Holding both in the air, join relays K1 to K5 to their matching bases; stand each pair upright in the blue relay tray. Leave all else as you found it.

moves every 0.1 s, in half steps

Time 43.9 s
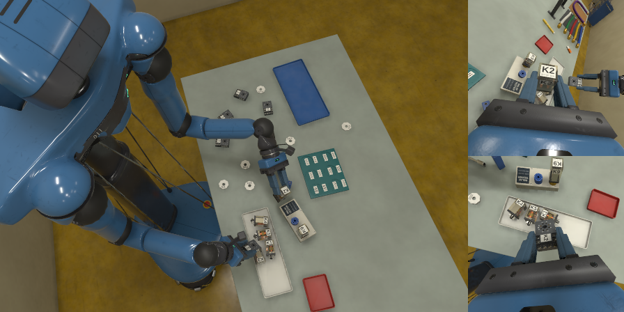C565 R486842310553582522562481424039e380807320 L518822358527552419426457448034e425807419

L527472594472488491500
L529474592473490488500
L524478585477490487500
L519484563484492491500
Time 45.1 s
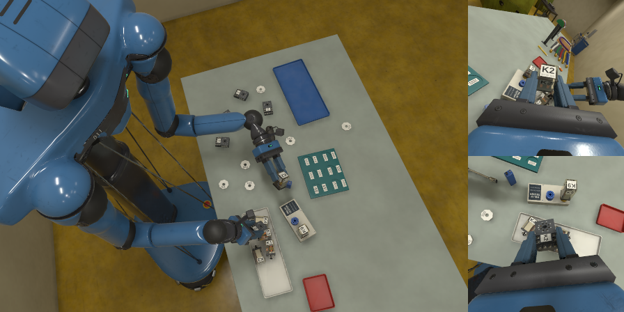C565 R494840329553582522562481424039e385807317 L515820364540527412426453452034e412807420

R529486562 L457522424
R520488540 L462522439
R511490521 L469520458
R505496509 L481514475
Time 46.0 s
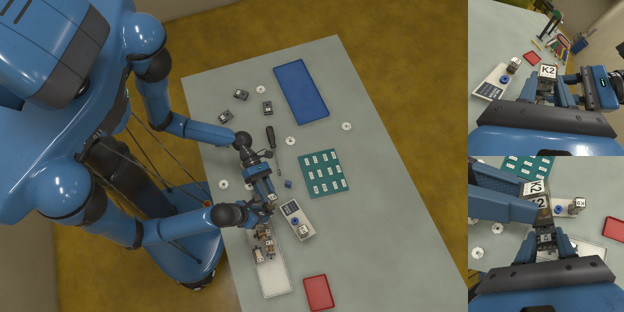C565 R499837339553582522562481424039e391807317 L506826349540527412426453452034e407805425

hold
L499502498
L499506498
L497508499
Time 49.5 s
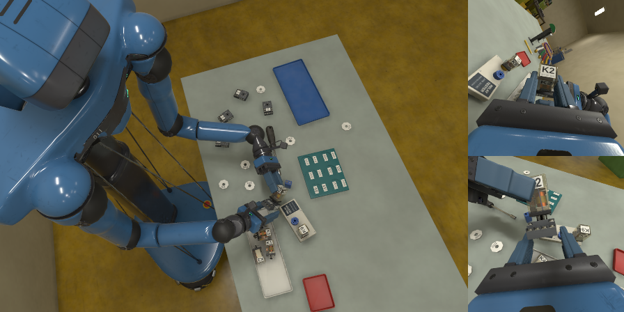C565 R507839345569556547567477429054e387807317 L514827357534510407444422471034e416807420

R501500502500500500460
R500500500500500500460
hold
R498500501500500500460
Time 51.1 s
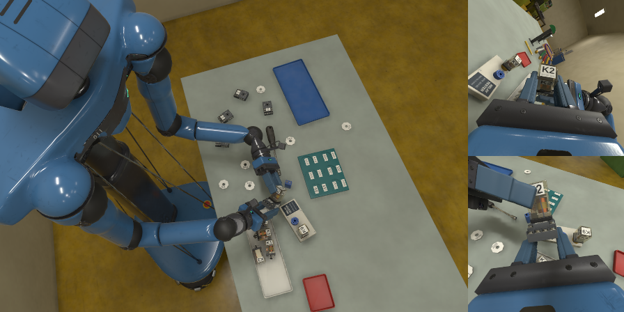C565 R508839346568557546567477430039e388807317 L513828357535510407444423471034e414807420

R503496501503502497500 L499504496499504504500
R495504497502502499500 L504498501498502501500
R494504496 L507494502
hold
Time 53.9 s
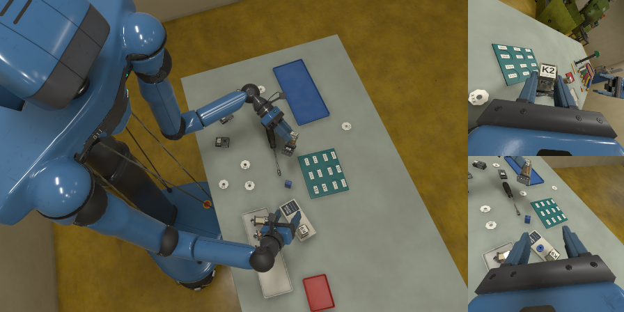C565 R523822336539554575590459483063e421802310 L530833415567539437465441427034e419807416

R538454494493464492500 L524522610523474499500
R537456492493466492500 L522522611521474499500
R535456490493466492500 L522522611521476499500
R535456490493466492500 L522522611521476499500
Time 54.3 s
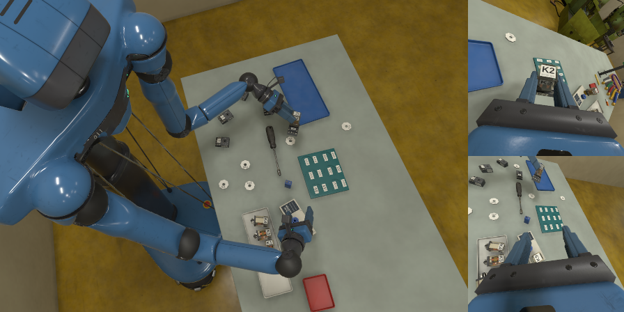C565 R531812334521556580588453510063e440793305 L535838440577547457480454414034e424807418

R537456492493466492500 L521522611521476499500
R535458492493466492500 L521520613523476499500
R531460492493470492500 L521520613523476499500
R523470492496478493500 L521520613521474499500
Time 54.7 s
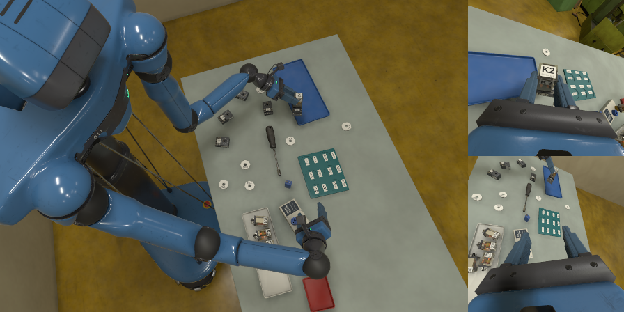C565 R539803332505559581579449532063e457778302 L539842465583552479496469405034e429807423

R513482496497486497500 L521520611521474499500
R506492498 L519520612521476499500
L519518612521476499500
R497500499500500500500 L519520612523476499500
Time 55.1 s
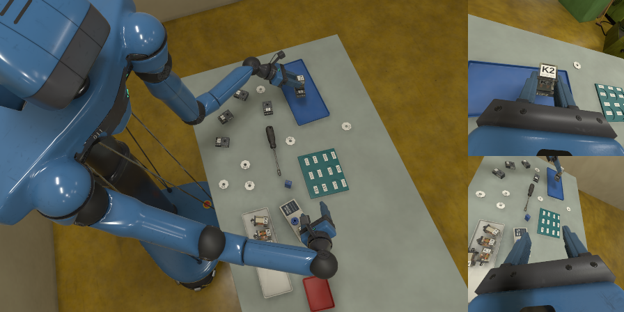C565 R540802332502560580578448536063e461773302 L543847489585553503513484402034e436806431

L517524608523476499500
L515530594518478498500
L512534578516480499500
R500498500 L507536552513484500500
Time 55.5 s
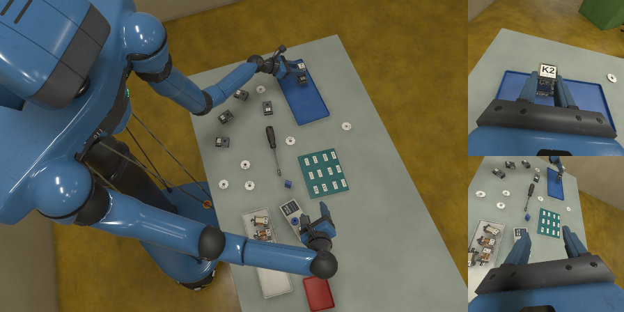C565 R540802332502560580578448536063e461773302 L546854509583551523528497404034e443803439

L503538527509490501500
L501534510506494500500
L499526503
L498516501
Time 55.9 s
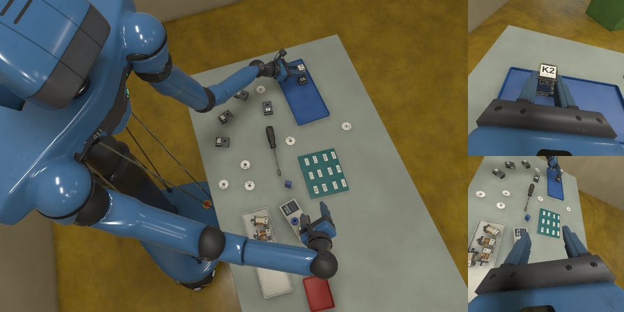C565 R540802332502560580578448536063e461773302 L546861511582550528532500405034e446802441

L500508500
hold
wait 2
L499500498500500500516
hold
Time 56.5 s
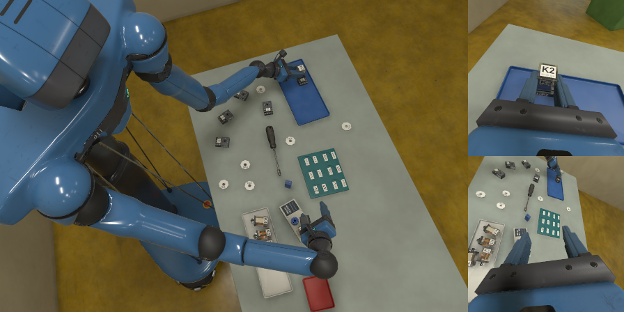C565 R540802332502560580578448536063e461773302 L546862511582550528532500405034e446802442

hold
hold
hold
hold
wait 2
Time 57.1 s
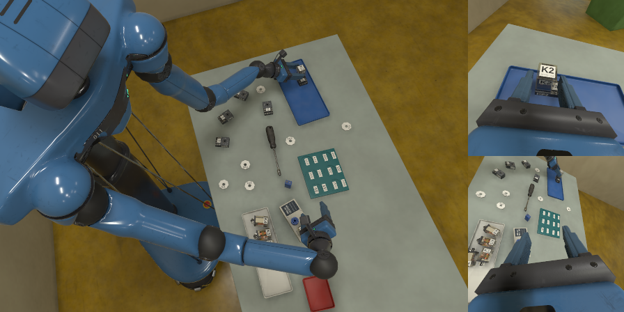C565 R540802332502560580578448536063e461773302 L546862511582550527532500405050e446802442

L494490500
L486478496500502500490
L479464488503506501500
L474454479508512504500
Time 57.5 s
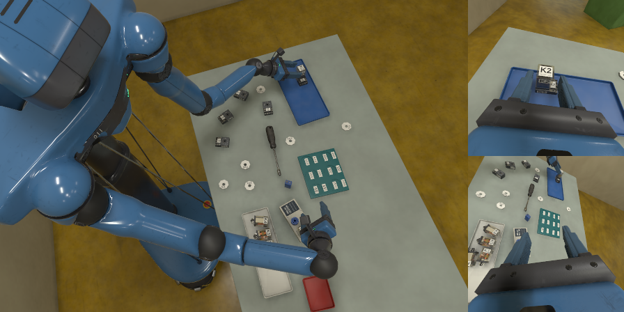C565 R540802332502560580578448536063e461773302 L543856509582551526529502404050e443804439

L477462468515522506500
L481476456519528506500
L485486448519532506500
L488492447519532506500
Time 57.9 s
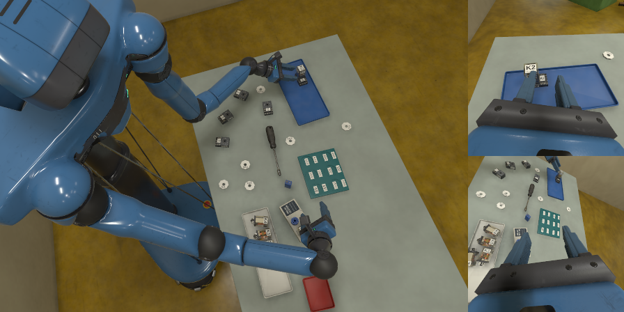C565 R540801332502560580578448536063e461773302 L539851499584552515507517402040e437806433

R500500500 L490494446521532506500
L490496444521532506500
L489498442521532506500
L489500442521532506500
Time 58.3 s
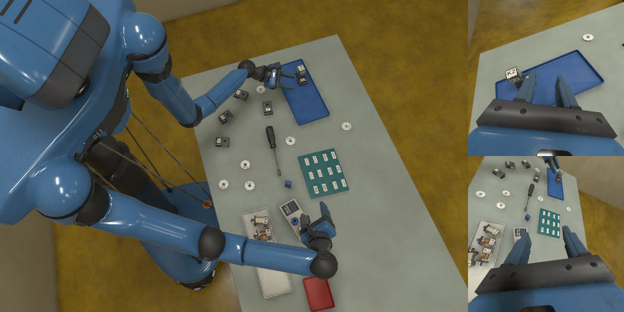C565 R540802332502560580578448536063e461773302 L536850487583555503482532407040e433807428

L490500444520532504500
L490500444520532502500
L490502444520532502500
L490502444520532504500
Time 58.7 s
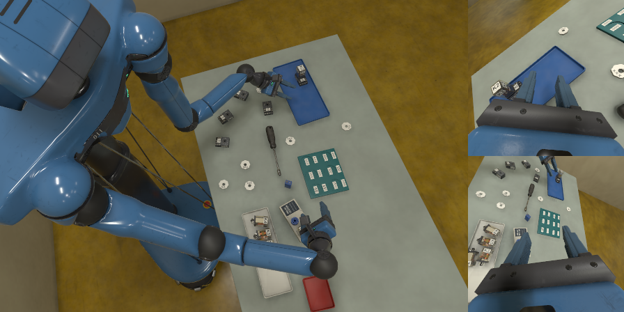C565 R540802332502560580578448536063e461773302 L534851474581558492460546421040e430807424

L490500444520532502500
L490500444520534502500
L490500444520534502500
L488500445519532500500
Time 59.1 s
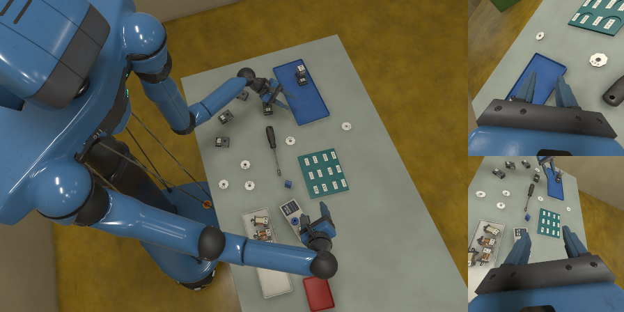C565 R540802332502560580578448536063e461773302 L533851463577561482443555438040e427807421

L488500445519532500500
L488500445519532500500
L488502445518532498500
L490500444518534498500
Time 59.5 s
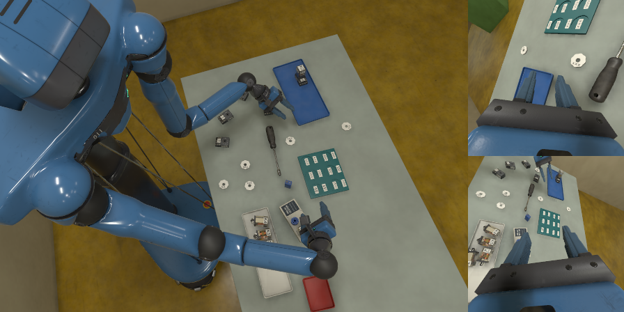C565 R540802332502560580578448536063e461773302 L530851449571564472430563466040e424807419

L488500445518534498500
L488500445518532496500
L488500445518532496500
L488500447520534496500
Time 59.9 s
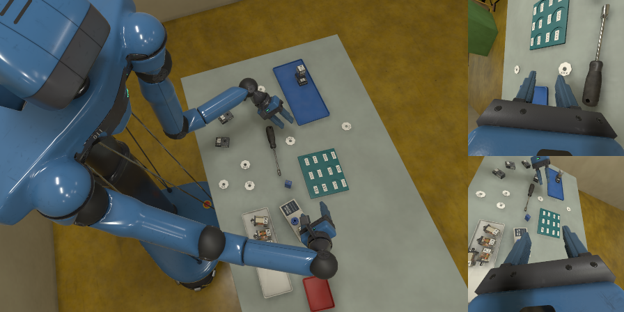C565 R540802332502560580578448536063e461773302 L528851438566567465426567491040e421807417

L488500447518534496500
L488500445518532496500
L488500445518532496500
L487502448517534494500
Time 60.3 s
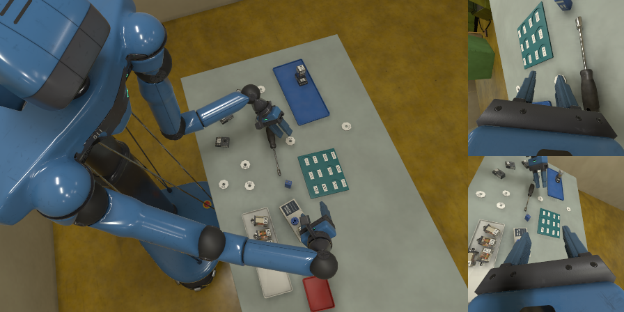C565 R540802332502560580578448536063e461773302 L525851425557571459431568523040e419807416

L487500448517534494500
L488500445517534494500
L488500445515534495500
L487500448515534495500
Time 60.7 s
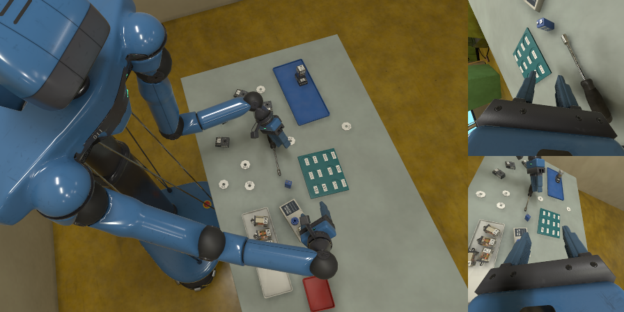C565 R540802332502560580578448536063e461773302 L522852413549575455443566549040e417807417

L487500448515534493500
L488500447515534493500
L488500447515534493500
L488500447515534493500
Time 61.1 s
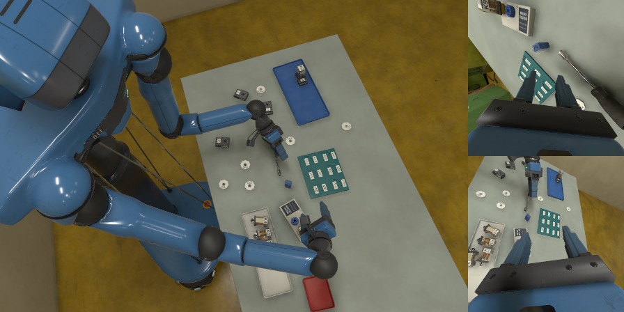C565 R540802332502560580578448536063e461773302 L520852401540578452462562569040e417807418

L487500448515534493500
L487500448515534493500
L487500448514534491500
L488500447514534491500
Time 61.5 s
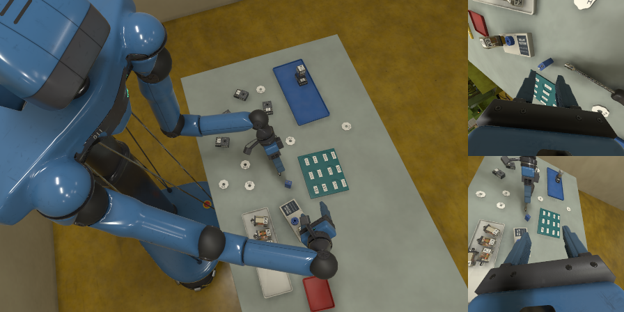C565 R540802332502560580578448536063e461773302 L517852389533582452486554583040e418807419

L488500447512534492500
L487500448512534492500
L487500448512534492500
L487500448513536494500
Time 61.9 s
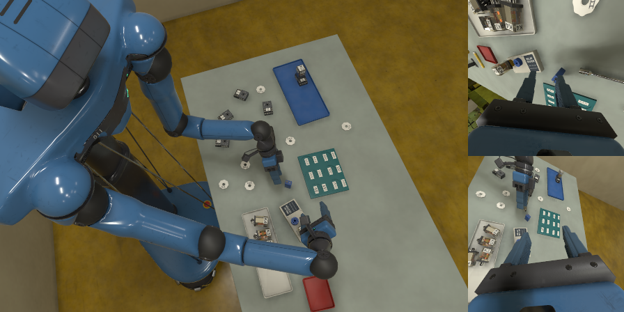C565 R540802332502560580578448536063e461773302 L515853377525585453512545588040e421807420

L488500447512536492500
L488500447512534492500
L487500448512534492500
L489498449510534492500
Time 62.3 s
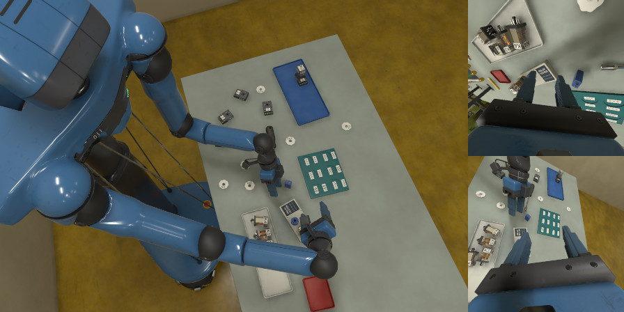C565 R540802332502560580578448536063e461773302 L512853365518588456538535585040e426807419

L487500448510536492500
L488500447512536492500
L488500447509536490500
L488500447509536490500
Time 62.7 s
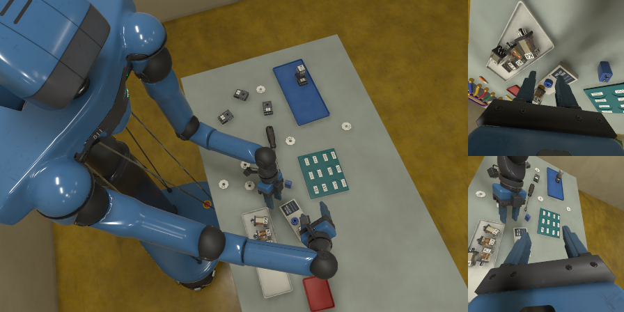C565 R540802332502560580578448536063e461773302 L510853353512590459563525574040e432807415

L488498447510534492500
L487500449510534492500
L489500449510536492500
L488500447510536492500
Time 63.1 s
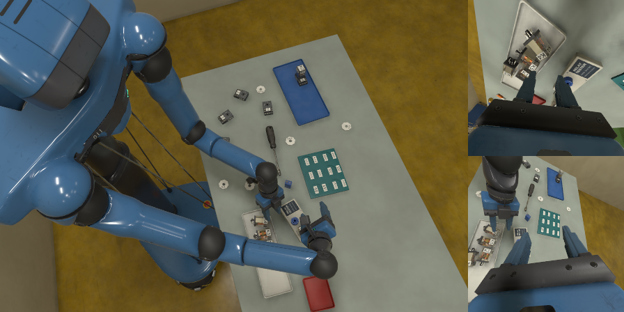C565 R540802332502560580578448536063e461773302 L508853343508593464580516558040e438806410

L488500447508536491500
L488502447508536491500
L489504449510536492500
L489506449510534492500
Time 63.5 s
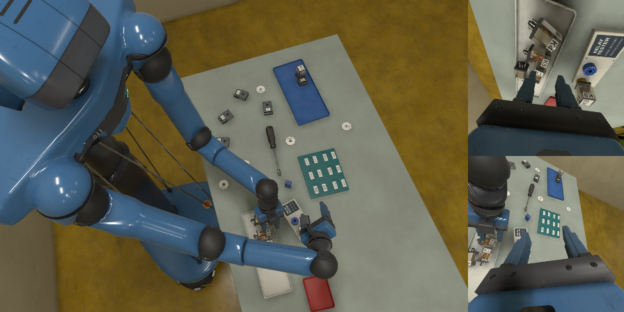C565 R540802332502560580578448536063e461773302 L505854329504595470595506531040e444804402

L490510453508532493500
L493514460506530494500
L495518472504524494500
L497516484503516497500
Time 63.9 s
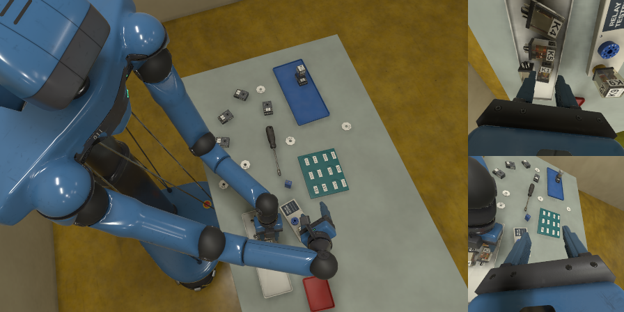C565 R540802332502560580578448536063e461773302 L504858321502597474599501511040e448801395

L497508492501508497500
hold
hold
hold
hold
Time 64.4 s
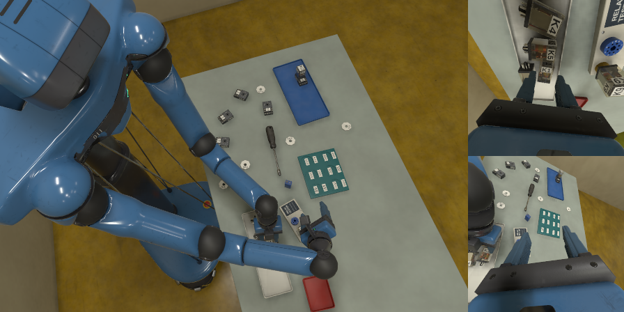C565 R540802332502560580578448536063e461773302 L504858321502597474600500509040e448801394

L500512500
L499526498
L500538494
L500546494
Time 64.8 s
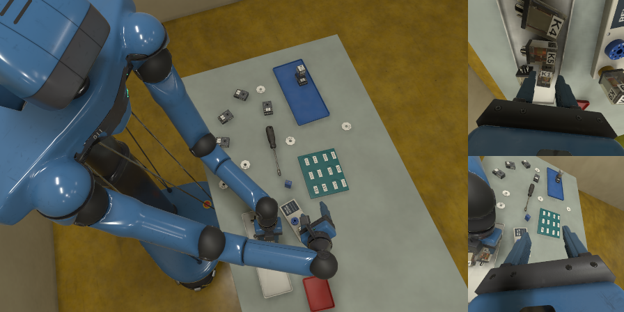C565 R540802332502560580578448536063e461773302 L504864320502597474600500509040e448801394

L500540494
L501528496
L501518497
L499510498
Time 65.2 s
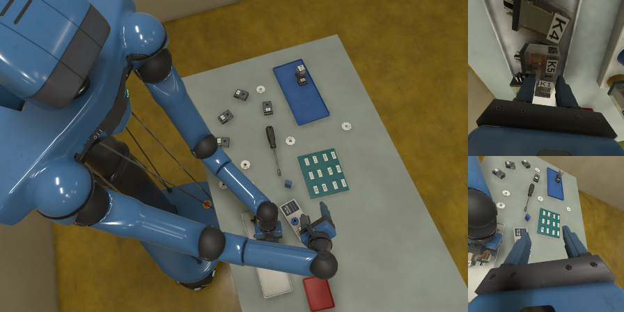C565 R540802332502560580578448536063e461773302 L504871319502597474600500509040e450800392

hold
hold
L498500501500500500460
hold
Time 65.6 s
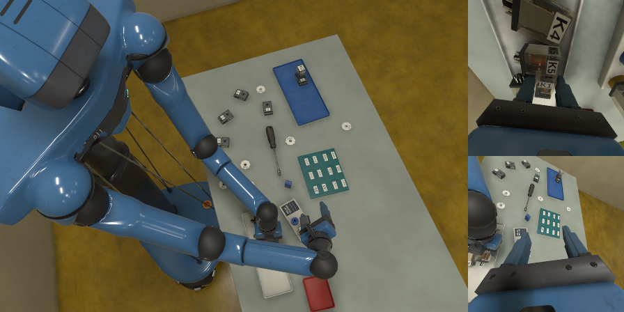C565 R540802332502560580578448536063e461773302 L504871319502597474600500509039e450800392

L500500500
hold
hold
hold
L501490502
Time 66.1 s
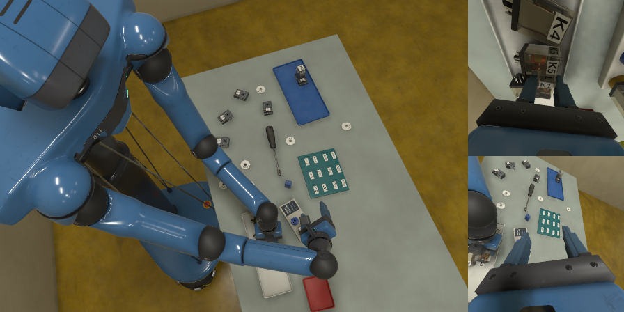C565 R540802332502560580578448536063e461773302 L504871319502597474600500509034e450800392

L501476502
L500458500499496503500
L498444501496488506500
L499448504492478509500
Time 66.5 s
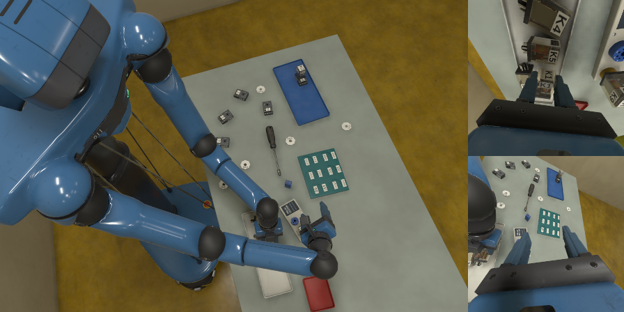C565 R540802332502560580578448536063e461773302 L504863319502596473599502513034e449800393

L501460508492470513500
L500468513491468516500
L501470515490468514500
L501470516490466514500
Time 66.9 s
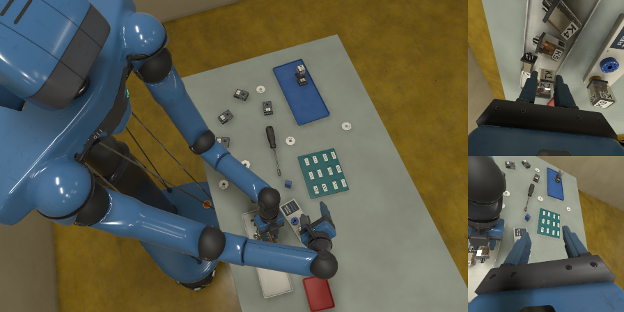C565 R540802332502560580578448536063e461773302 L504854322499594465591515539034e447802397

L502470518491466516500
L503470520489468516500
L503470520489468516500
L503470522489468516500
